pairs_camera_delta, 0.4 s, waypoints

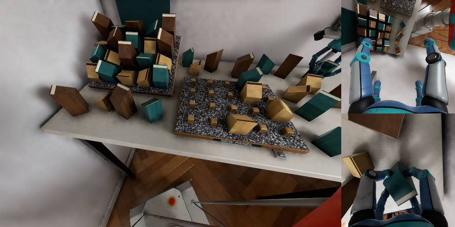R 593 -171 451, 0 64 77, 97 -19 16, 38, tips 0 -25 122, 26 0 122, 0 26 123, -26 0 122. L -157 -349 -11, 0 64 77, 76 50 -42, 126, tips 0 73 123, 73 0 123, 0 -73 123, -73 0 123. Base. Head -23 50. Camera 283, 0 -64 -77

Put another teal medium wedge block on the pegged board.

R: position x=-50 y=-40 z=-73 rotation rx=+0.3 ry=-5.3 rz=-6.3 grip=-15 thumb thumb_x=+0 thumb_y=+18 thumb_z=-9 index index_x=-25 index_y=+0 index_z=-12 middle middle_x=+0 middle_y=-26 middle_z=-12 ring ring_x=+25 ring_y=+0 ring_z=-12 | L: position x=+0 y=+0 z=+0 rotation rx=+0.0 ry=-0.1 rz=-0.1 | base forward=+0 left=+0 turn_left=+0.0 | head pan=+0.1 tilt=-0.1
